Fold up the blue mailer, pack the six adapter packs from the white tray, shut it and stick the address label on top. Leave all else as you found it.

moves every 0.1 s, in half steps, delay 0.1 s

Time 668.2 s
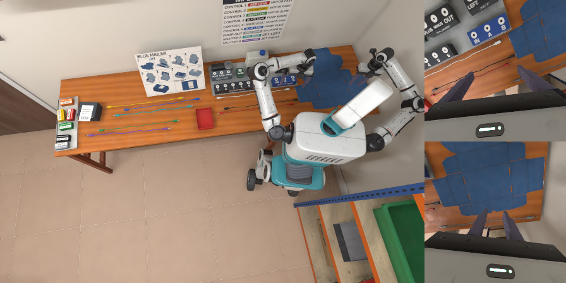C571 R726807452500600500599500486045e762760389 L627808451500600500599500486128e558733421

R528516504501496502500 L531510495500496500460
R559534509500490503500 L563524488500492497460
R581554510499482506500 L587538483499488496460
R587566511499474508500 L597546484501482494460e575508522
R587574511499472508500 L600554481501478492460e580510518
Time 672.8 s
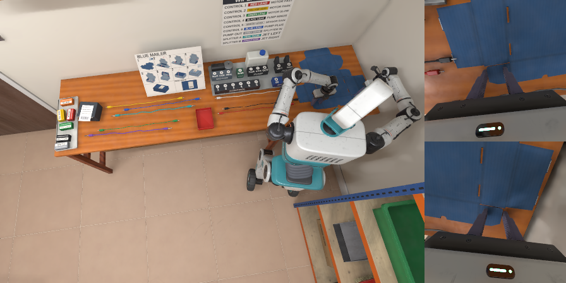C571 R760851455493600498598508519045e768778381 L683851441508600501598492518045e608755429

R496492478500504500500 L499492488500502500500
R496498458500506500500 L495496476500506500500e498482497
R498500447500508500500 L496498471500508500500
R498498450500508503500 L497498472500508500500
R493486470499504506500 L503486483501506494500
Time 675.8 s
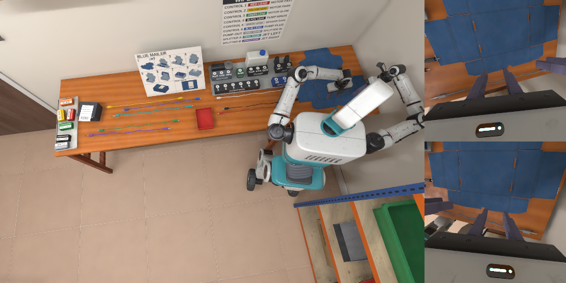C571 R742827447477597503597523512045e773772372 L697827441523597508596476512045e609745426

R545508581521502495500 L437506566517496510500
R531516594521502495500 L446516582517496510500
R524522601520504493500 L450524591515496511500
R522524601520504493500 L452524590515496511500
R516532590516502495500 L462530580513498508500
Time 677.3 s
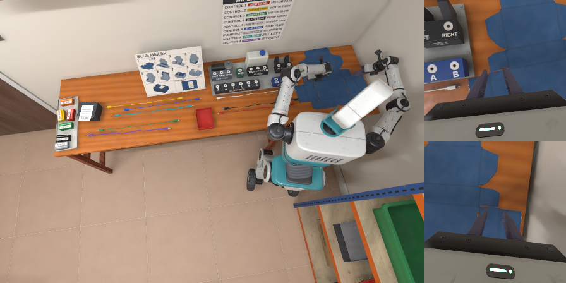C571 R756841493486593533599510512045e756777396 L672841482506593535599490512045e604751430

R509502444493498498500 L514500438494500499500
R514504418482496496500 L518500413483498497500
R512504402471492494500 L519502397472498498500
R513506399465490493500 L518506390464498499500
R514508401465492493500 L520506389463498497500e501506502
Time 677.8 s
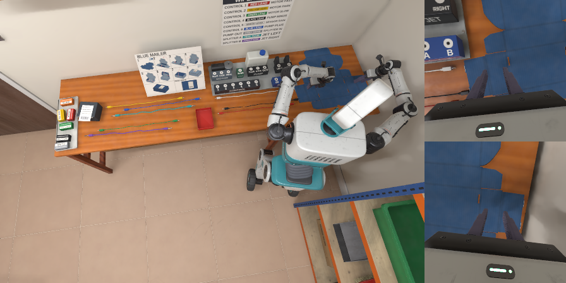C571 R759841476489597521599509514045e764776387 L675841465506597524598490514045e603748429

R513514413471494494500 L519512404470498497500
R509522434480496497500 L514522425482498499500
R505532459489498498500 L509534451490500500500
R502536479 L506538474
R499532491 L503534490
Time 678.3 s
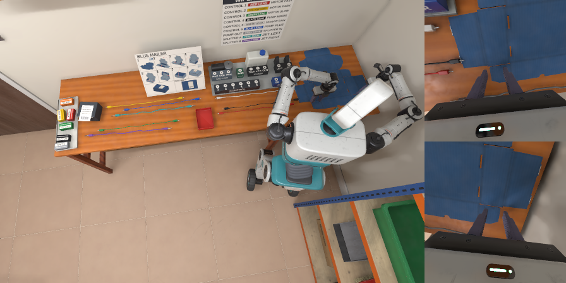C571 R762848456493600499598507517045e768777381 L679847441507600502598492518045e605753430

R496524498 L504526499
R492514499 L508514501
R486506498 L512504503
R483504497 L512500503
R486504498 L510500503
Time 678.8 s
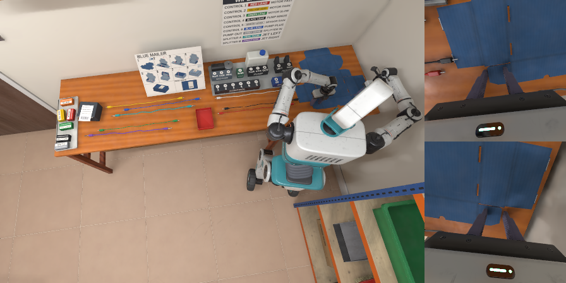C571 R760852455494600499598506517046e768778381 L682852441508600502598492517045e608756430

R489502498
L506498501
L506498501500500497500
hold
hold
R490500500 L506496501
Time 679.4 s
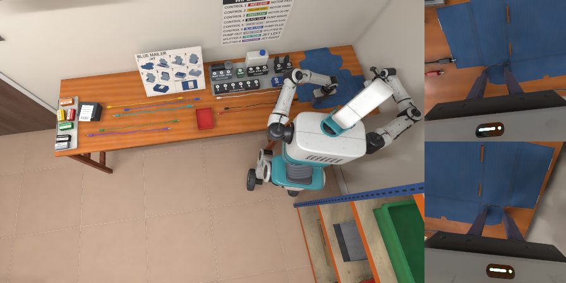C571 R760852455494600499598506517046e768778381 L682852441507600501598493518046e609756429

R489496498 L506492501
R489490498 L508486501
R490484500 L508482501
R490488500
L508494501
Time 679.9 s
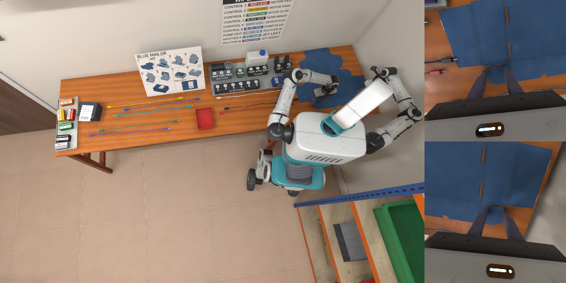C571 R759849454494600499598506517046e768777381 L682849441506600501598493518047e608754429

hold
hold
R490500480501502504500 L508498487500502497500
R492500459501504504500 L507498475500506497500
R492498449500506503500 L506496468501508494500
R490496453498506504500 L506494471501506494500
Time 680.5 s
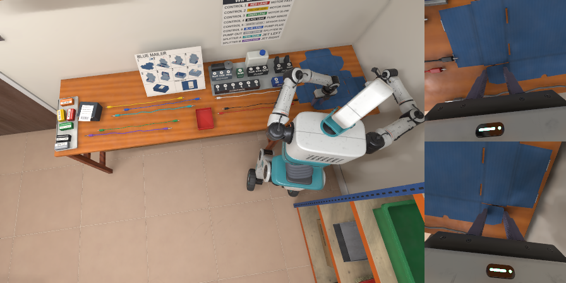C571 R760849450494600500599506516046e771777376 L682849438506600501599494516047e608754429

R488486469 L510484483500504497500
R486474488 L515472494
R480470497 L520468500
R479476498 L518474501
R508500501 L490500500
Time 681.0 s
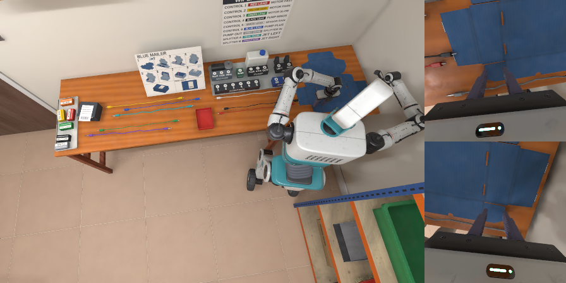C571 R757844444493600499599507513045e774775370 L684844434507600501599493512045e609750428

R532526504e500500500 L468526496
R527540503 L473540497
R508536504 L493538498e504512502
R500522500 L500522500
R500506500
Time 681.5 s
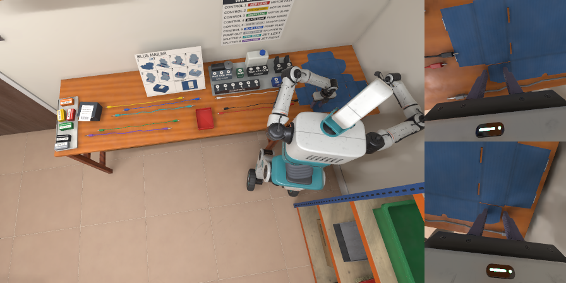C571 R761851444492600499599508513045e773776371 L680851434508600501599492512045e606752429

hold
L500500500
hold
R497504500 L498504501
R493506500 L500506503
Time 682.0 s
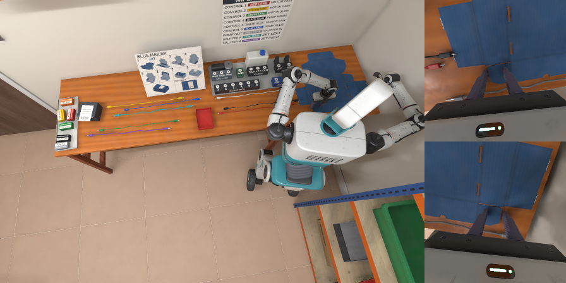C571 R761851444492600499599508513045e774776370 L680851434508600501599492512045e606752429

R488504501 L505504504
R486504501500500500500 L510502503
R484504499 L508500501
R487502499 L506498501
R490500500 L507496500
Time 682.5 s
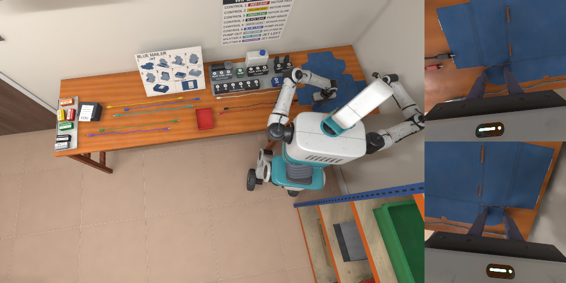C571 R759852444494600499599506512046e773776370 L681852434507600501599493512046e608753429

R490498500 L508492501
R490490500 L508486501
R490482500 L510480500
R487474499 L513474501
R484470499 L516468501
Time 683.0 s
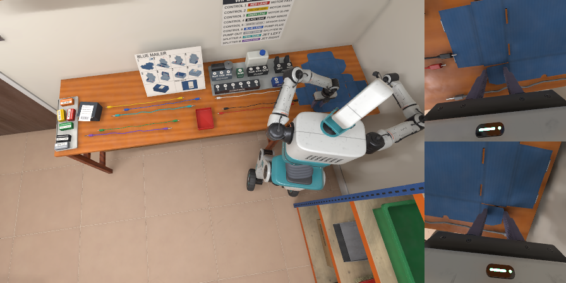C571 R759848444494600499599506512046e774775370 L681848434506600501599494512047e608752429

R480470500499498508500 L518466501501500492500
R477472499498500514500 L521470502502500486500
R474478499497500520500 L524476502502500479500
R470482497498498524500 L527480503502500476500
R472484496497500522500 L526482506503500478500
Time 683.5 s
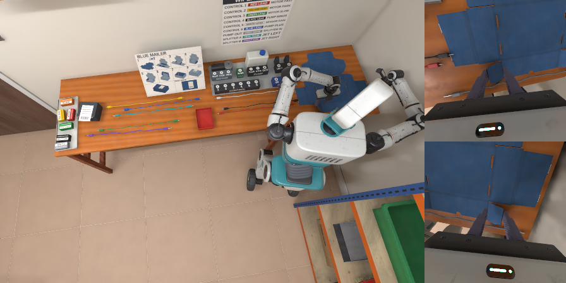C571 R754841444482598498598518512045e774774370 L686841435519598502597481512046e603749429

R473484497497500520500 L528484504503500480500
R482490499 L518490501
R494498499501500504500 L506496501499500496500
hold
R500500500
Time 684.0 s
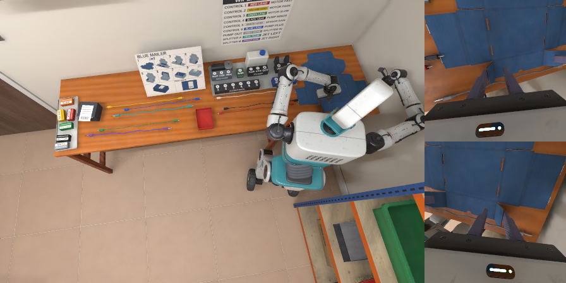C571 R750839443473596497595527512045e774775370 L690839435528596503595472512046e600748430

hold
hold
R483490497497500510500 L517492503501500492500
R465484496497500520500 L534484505503500480500
R456492495498500521500 L542492506502500479500
R455504493497500517500 L545504507503500483500
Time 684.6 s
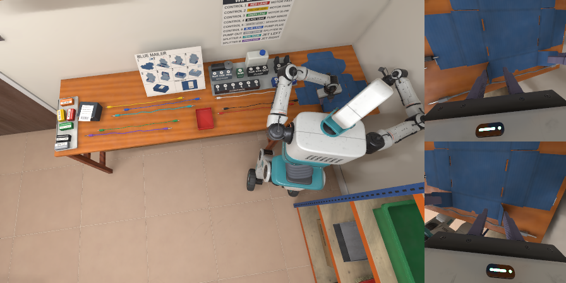C571 R745837443464593496593536512045e774775370 L694837436536593504592464511046e599750431

R458518494498500511500 L544516505502500489500e523514498
R462526496 L538526504
R468530496 L532530504
R472534496 L528534504
R475540496 L527538503
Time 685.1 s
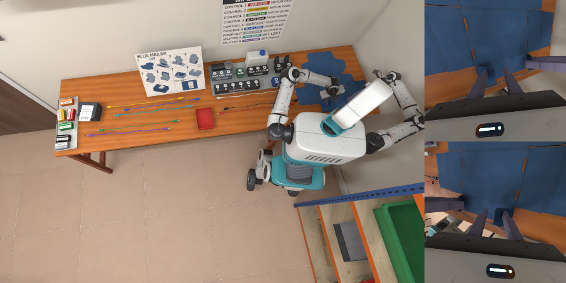C571 R736841441458591495590542511045e773778370 L704841437542591505590458511045e605754430

R475540496 L525538504
R482524496 L517524503
R488508497 L510504503500500500500
R490472497498498497500e501482502 L507468502500500503500
R496430498499498491500 L500426500499500508500
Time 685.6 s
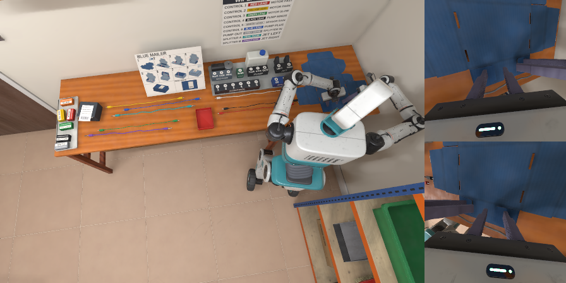C571 R731847441460592495591540511045e773778371 L708847438540591505591460511046e611758429

R520404503503500483500 L478404497499500518500
R540410508505502476500 L460412497499500526500
R552446531510502480500 L445446516504498522500
R557478557516502488500 L432478540512496516500
R558494569517504493500 L425494550515496514500
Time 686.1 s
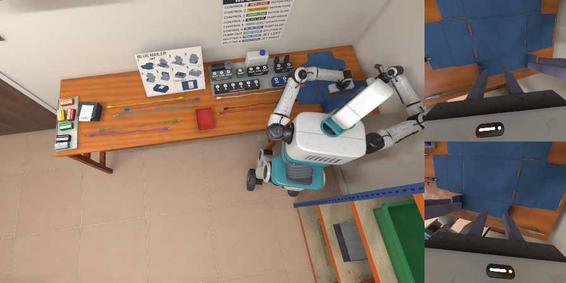C571 R740828445476597502596524513045e773771372 L699827440524597507596475512045e609746426

R553496563517504493500 L430496546515496511500e466468500
R533498538 L457496529
R512498513 L485498511502498503500
R502502503502502499500
hold
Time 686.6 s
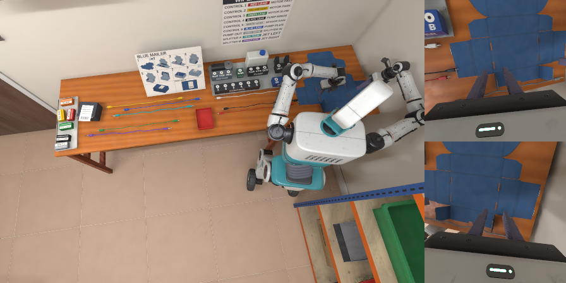C571 R749827456479597510597519513045e772771375 L687826448518597516597480512045e603741427

hold
R509512543509500499500 L477514539508500504500
R519526587518502497500 L455528580516498508500
R521532606519502496500 L446534596517498510500
R520530605519504496500 L451532593516498508500
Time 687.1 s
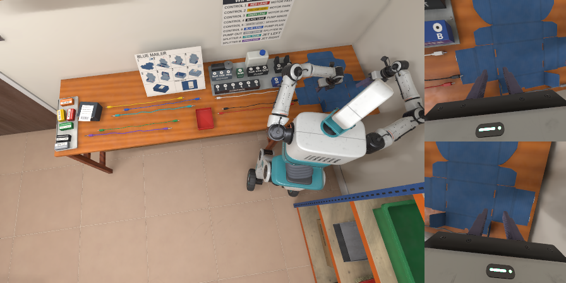C571 R752830468481596519598517513045e768773382 L681830460513596523598484512045e602744428

R514534587516504495500 L461534578513498508500
R509540573514502495500 L472540567510498507500
R505544568512500493500 L480544561510498507500
R503544562512502493500 L483544557510500507500
R499548543508502494500 L490546537505500506500
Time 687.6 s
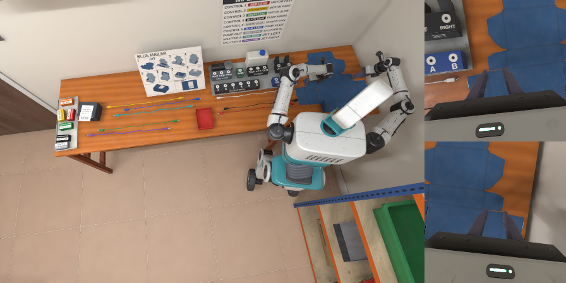C571 R755841490485594531599511513045e757778395 L673841480506594534599489512045e604753430

R498550521504500495500 L497550517
R498538507 L504540505501500502500
R496524501 L505524504
R489510498 L511508502
R486504498 L516502501
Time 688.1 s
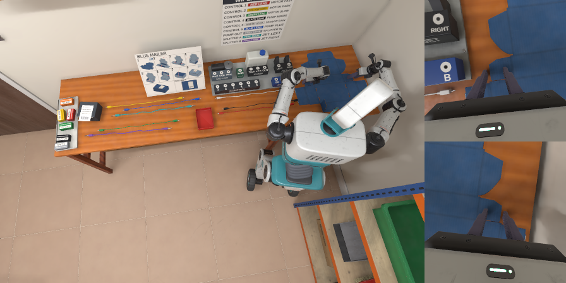C571 R754850494488594533599508513045e755782397 L673851484503594535599492512046e608759430

R486502498 L513500501
R489502498 L508500501
R490500500 L507498500
R490496500 L507494500
R490488500 L509486499
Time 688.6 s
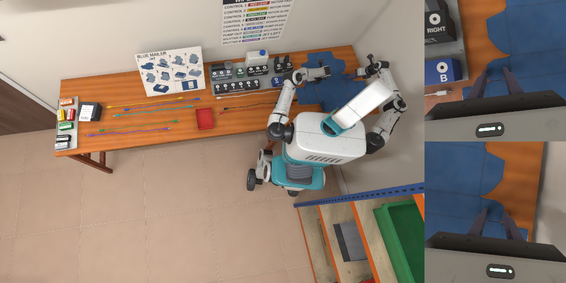C571 R753850494489594534599507512046e756781396 L674851484502594535599493512046e609760430

R490482500 L510480500
R486474501 L512474499e506480495
R483468500 L514468499e504480495
R479466498500500507500 L520466500500500493500e496486498
R476472498498500514500 L521468502501500487500e487486502
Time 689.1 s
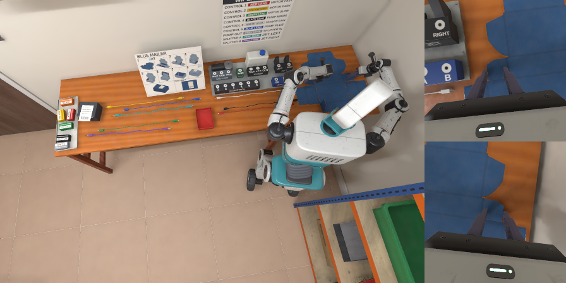C571 R752845493490594534599507512046e756779396 L675845484502594535599493512047e610757429

R473478497497498520500 L524476502503500480500e476482505
R469484498495498524500 L528482502502500476500
R465488496495498524500 L534484502502502476500
R460494497497498522500 L537490503503502478500
R469504498496498515500 L531500502501502484500
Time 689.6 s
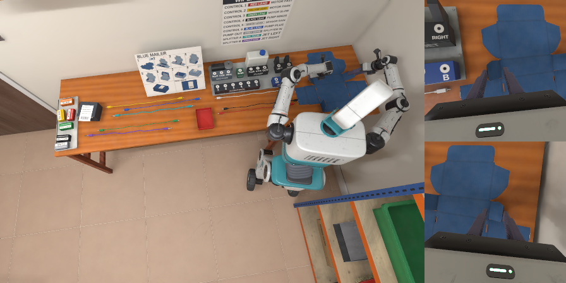C571 R747836493475591533597522512046e756777396 L679837485516591537597478512047e603752430

hold
hold
hold
R493510500 L504506499
R502504503497498502500 L496500498499500498500
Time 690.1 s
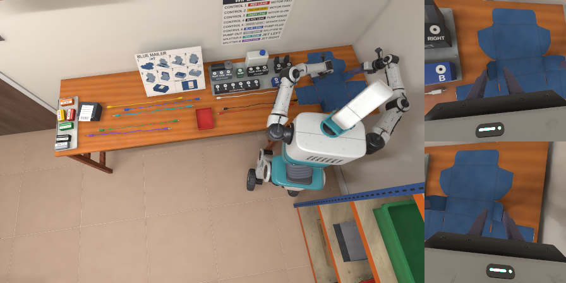C571 R746835493473591533596525512046e756777396 L681835485519591538596475512046e603752430

R518516504500498490500 L479514495497500510500
R531530505503500480500 L465530493497500520500
R538548504503502478500 L462548496497500522500
R532556504503500480500 L469556498498500521500
R517550503502500489500 L483552497
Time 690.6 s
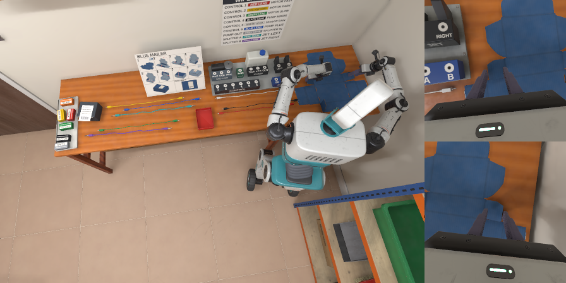C571 R753845494487593533599509512045e756779396 L673845484505594535599491512045e606755430

R500534500 L499534498
R489514498 L510514500500500500500
R486500498 L517500503
R484486499499500506500 L517486503499500496500
R483474497497500510500 L517474503502500489500
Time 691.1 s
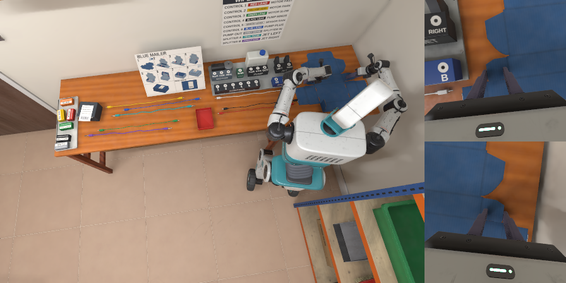C571 R752848493487593533599509512045e756781396 L675848484504594535599491512046e609758430

R476468498498498514500 L521468502504500485500
R470468497499498518500 L526466501501500482500
R470468497498500521500 L530466503502500479500
R470470497497500522500 L528470504502500479500
R482482499 L517482503502502486500
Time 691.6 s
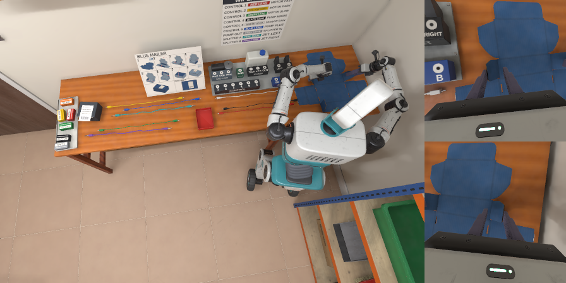C571 R745840493474591532596524512045e756779396 L681840485518591537596476512046e604755431

R494494499
hold
hold
hold
L500500500
R490494500499500506500 L511492502501500494500
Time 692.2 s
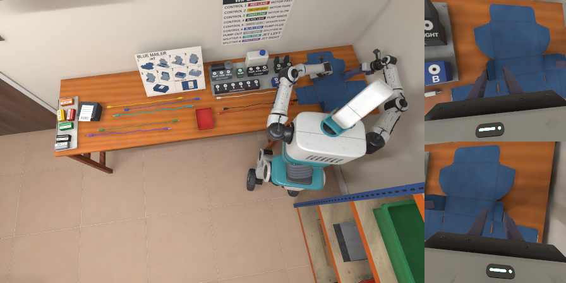C571 R744839493470590531595527512045e755779397 L682839485522590537595472511045e602754431

R473482497499500516500 L528480504502500486500
R461480494497500520500 L538482504503500480500
R457494492497500520500 L544494505503500480500e507504500
R454510494499500516500 L544510505502500486500
R459522495499500508500 L541522505
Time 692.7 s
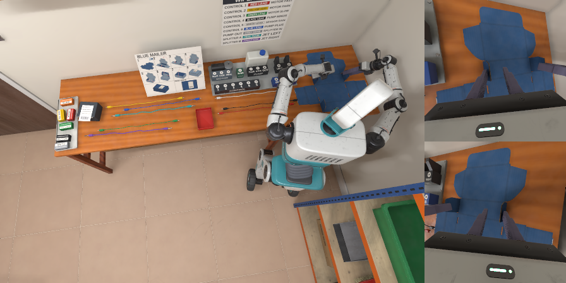C571 R734836491457585530590541512045e755781396 L692837486535585539590459511045e604755431

R466530495 L535530504
R470532497 L530532503
R472536496e502510496 L527536503
R473542497 L528542504
R479532498 L522534503
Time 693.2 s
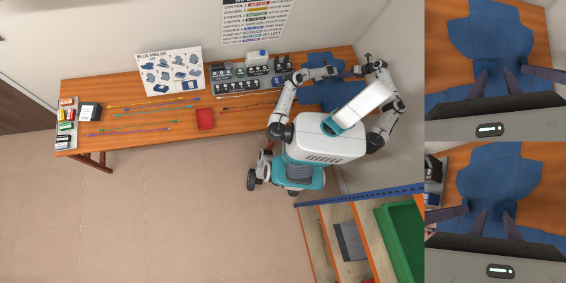C571 R726846490457585529590542511045e755784395 L701846487535585539590458511046e613765429

R484516499 L514516502
R488490497499498498500 L510488503500500500500
R492448499498498494500 L506446501498500504500
R511414502502500486500 L490412500498500514500
R530400503505500476500 L469402495497500522500
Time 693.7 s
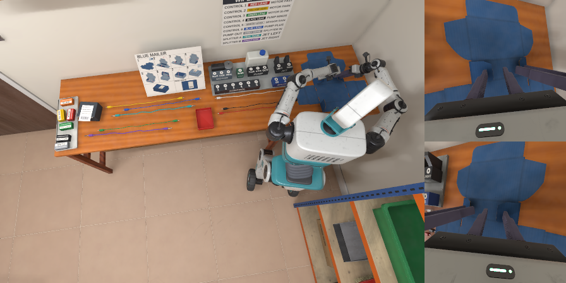C571 R725836490463588530593535512045e757779395 L701836487529588538593465511045e616761427

R538428484500500473540 L449428481491502521500
R533470454495498476540 L425466458482504516500
R528496433492498479540 L411492443474506509500
R524502425492498479540 L407498437472506506500
R523516436493498480540 L416512440473506507540
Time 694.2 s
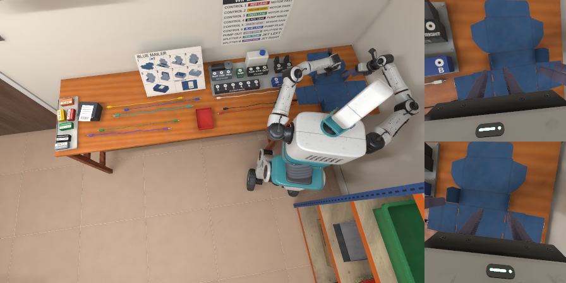C571 R734827477484595527598513512085e764771387 L681827476518596522597479512045e601750430

R521542457495498486500 L438536446479504508540
R519560476499500491500 L456556453483502510540e478510507
R519564481500500493500 L457562455484500512540
R517562480501500492500 L457558455485500511540
R517562480501500492500 L457556455485502511524
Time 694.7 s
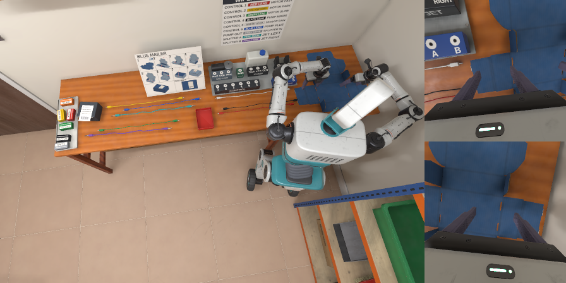C571 R739840470493596526599504512110e768774382 L668838464511599507599488512085e594751432

R513560483501500494500 L467544465489502508500
R507554492500500497500 L485520483
R502538499 L496504498
R500522500 L498500501498500501500
hold
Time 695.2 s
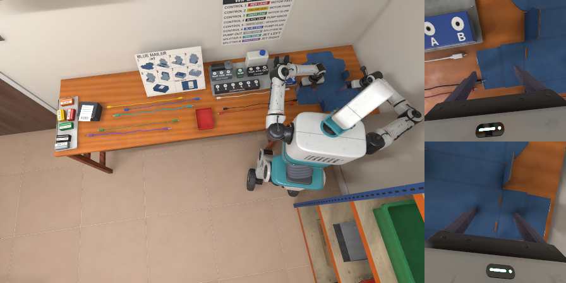C571 R741851467496596527599500512110e769778379 L662845458506600501599494512109e591755433

L504502502
hold
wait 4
L501502504
hold
L502504503
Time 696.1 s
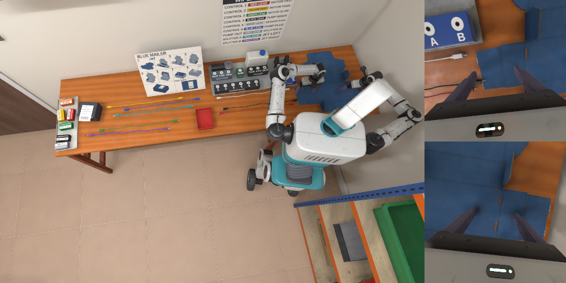C571 R741851467496596527599500512110e769778379 L662845458506600501599494512109e591755433

hold
hold
L498516501
L497528502
L500530503
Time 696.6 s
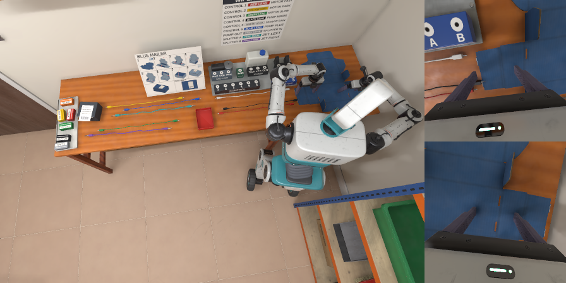C571 R741851467496596527599500512110e769778379 L662846458506600501599494512109e592756433

L505524504
L512516503
L518506504
L517502503
L511500502
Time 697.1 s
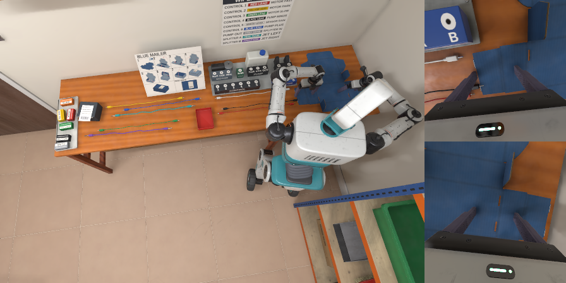C571 R741851467497596527599500512110e769778379 L664851459506600501599494512110e594759434

L510498503
L510494503
L511488502
L511482502
L514474502
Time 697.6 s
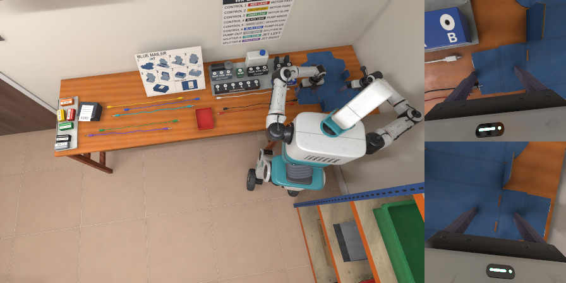C571 R741851467497596527599500512110e769778379 L665850459505600501599495512111e595758433

L517466503
L525462504
L531464505
L534468505
L525478504
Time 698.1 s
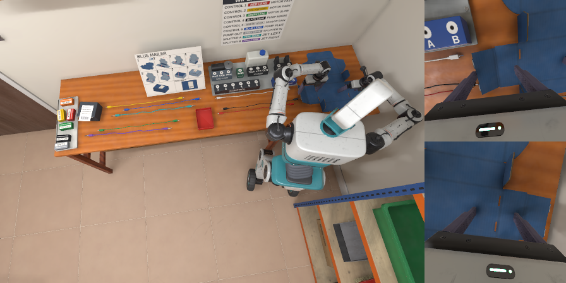C571 R741851467497596527599500512110e769778379 L668841459505600501599495512109e597755432

L493498500500500500500
L462522498
L457542499e463504507
L472550498e476510505
L489546498
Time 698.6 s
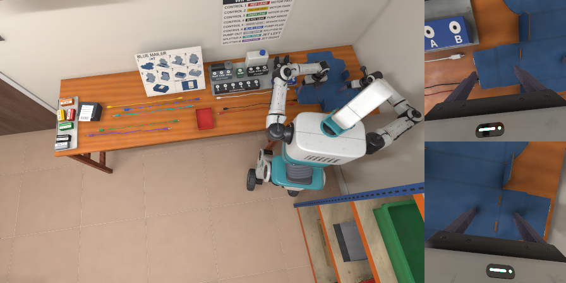C571 R741851467497596527599500512110e769779379 L664844459506600501599494512109e593755433

L501538502
L510522503
L515506504
L519486506502500493500
L524470505502500486500
